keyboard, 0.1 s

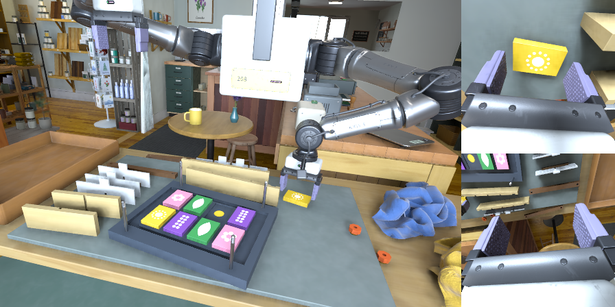R -258 27 694, 0 100 0, -98 0 21, 94. L 227 403 705, -1 100 -2, -88 0 48, 84. Base. Camera 454, 2 39 92, 100 -6 0

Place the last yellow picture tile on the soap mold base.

L> f5 w1
